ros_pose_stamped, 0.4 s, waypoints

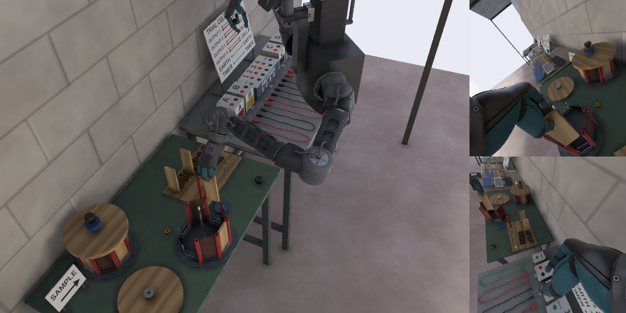R 252 -320 496, -38 28 -88, 92 6 -38, 13, tips 15 27 125, 15 66 126, 6 43 74, -10 40 66. L 564 325 306, 3 3 -100, -69 -73 -5, 4, tips 16 -40 122, 22 -59 124, 3 -58 123, -10 -40 66. Base. Camera 669 1364 1434, -14 -69 -71, -97 25 -6
right_pose: {position: {x: 0.2522, y: -0.3204, z: 0.4963}, orientation: {x: -0.686, y: -0.686, z: 0.039, w: 0.241}}
right_gripper: {position: 0.0128}
right_thumb: {thumb_x: 0.0154, thumb_y: 0.0270, thumb_z: 0.1247}
right_index: {index_x: 0.0153, index_y: 0.0664, index_z: 0.1255}
right_middle: {middle_x: 0.0065, middle_y: 0.0431, middle_z: 0.0736}
right_ring: {ring_x: -0.0100, ring_y: 0.0402, ring_z: 0.0657}
left_pose: {position: {x: 0.5644, y: 0.3251, z: 0.3062}, orientation: {x: -0.929, y: 0.369, z: -0.010, w: 0.021}}
left_gripper: {position: 0.0044}
left_thumb: {thumb_x: 0.0163, thumb_y: -0.0395, thumb_z: 0.1222}
left_index: {index_x: 0.0215, index_y: -0.0594, index_z: 0.1241}
left_middle: {middle_x: 0.0033, middle_y: -0.0585, middle_z: 0.1228}
left_ring: {ring_x: -0.0097, ring_y: -0.0402, ring_z: 0.0660}
base: {forward: 0.0000, left: 0.0000, turn_left: 0.000}

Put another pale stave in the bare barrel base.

right_pose: {position: {x: 0.2522, y: -0.3204, z: 0.4962}, orientation: {x: -0.686, y: -0.686, z: 0.039, w: 0.241}}
right_thumb: {thumb_x: 0.0153, thumb_y: 0.0266, thumb_z: 0.1246}
right_index: {index_x: 0.0152, index_y: 0.0662, index_z: 0.1255}
right_middle: {middle_x: 0.0064, middle_y: 0.0433, middle_z: 0.0730}
right_ring: {ring_x: -0.0100, ring_y: 0.0404, ring_z: 0.0653}
left_pose: {position: {x: 0.5558, y: 0.3067, z: 0.2073}, orientation: {x: -0.908, y: 0.405, z: -0.012, w: 0.104}}
left_gripper: {position: 0.0000}
left_thumb: {thumb_x: 0.0171, thumb_y: -0.0497, thumb_z: 0.1183}
left_index: {index_x: 0.0211, index_y: -0.0543, index_z: 0.1225}
left_middle: {middle_x: 0.0036, middle_y: -0.0544, middle_z: 0.1213}
left_ring: {ring_x: -0.0095, ring_y: -0.0401, ring_z: 0.0659}
